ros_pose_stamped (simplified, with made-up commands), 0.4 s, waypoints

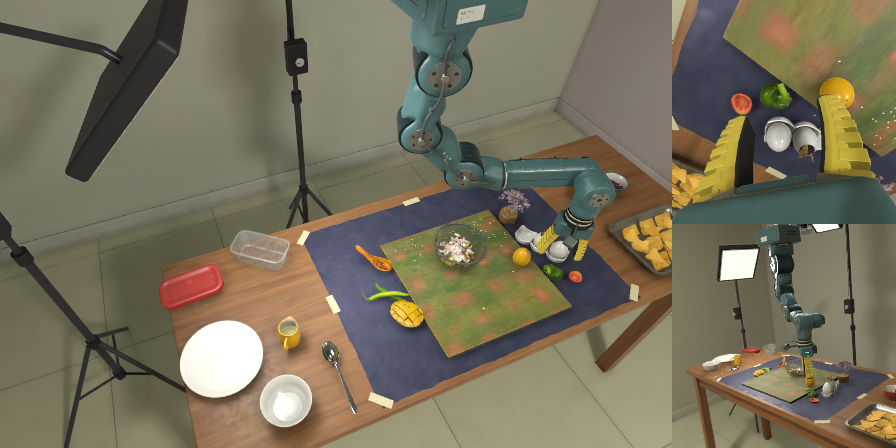R -218 -324 101, 0 0 -100, 61 79 0, 68. Base. Camera -692 508 1070, 61 -25 -75, -38 -92 0
pose: {position: {x: -0.2176, y: -0.3242, z: 0.1014}, orientation: {x: 0.322, y: 0.947, z: 0.001, w: 0.001}}
gripper: {position: 0.0684}
base: {forward: 0.0000, left: 0.0000, turn_left: 0.000}

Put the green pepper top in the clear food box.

pose: {position: {x: -0.2175, y: -0.3240, z: 0.0909}, orientation: {x: 0.322, y: 0.947, z: 0.000, w: 0.001}}
gripper: {position: 0.0678}
base: {forward: 0.0000, left: 0.0001, turn_left: 0.000}
